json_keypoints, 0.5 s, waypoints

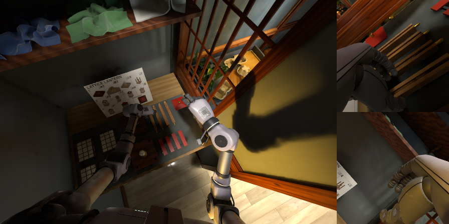R 465 -52 443, 64 34 -69, 44 58 69, 42, tips 15 18 124, 23 75 125, 5 75 125, -11 40 66, -27 38 60. L 502 192 60, 0 0 -100, -51 86 0, 42, tips 15 -18 125, 23 -75 126, 5 -75 125, -11 -40 66, -27 -37 59. Base. Camera 215 7 949, 36 5 -93, 13 -99 0
{"right": {"points": [388.6, -92.4, 525.7, 451.6, -70.0, 421.4, 478.8, -34.0, 463.9], "thumb": [14.8, 18.3, 124.4], "index": [23.0, 75.3, 125.2], "middle": [5.0, 75.4, 125.2], "ring": [-11.3, 40.1, 66.1], "little": [-27.1, 37.8, 59.8]}, "left": {"points": [501.6, 191.9, 179.6, 485.8, 218.1, 59.5, 517.5, 165.1, 59.6], "thumb": [15.1, -18.4, 124.6], "index": [23.0, -75.2, 125.6], "middle": [5.0, -75.1, 125.0], "ring": [-11.3, -39.6, 65.9], "little": [-27.0, -37.1, 59.2]}, "base": [0.0, 0.0, 0.000]}

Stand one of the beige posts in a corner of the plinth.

{"right": {"points": [401.6, -87.2, 535.7, 438.9, -47.2, 424.4, 469.3, -11.4, 464.8], "thumb": [14.5, 18.2, 124.6], "index": [23.2, 75.5, 125.3], "middle": [5.0, 75.5, 125.2], "ring": [-11.4, 40.1, 65.9], "little": [-27.4, 38.1, 59.3]}, "left": {"points": [501.4, 193.2, 179.7, 485.6, 218.8, 59.4, 517.9, 165.7, 59.9], "thumb": [15.0, -17.6, 125.2], "index": [23.2, -75.4, 125.6], "middle": [5.0, -76.1, 124.3], "ring": [-11.3, -39.7, 65.0], "little": [-26.9, -37.3, 59.3]}, "base": [-0.3, 0.0, 0.000]}
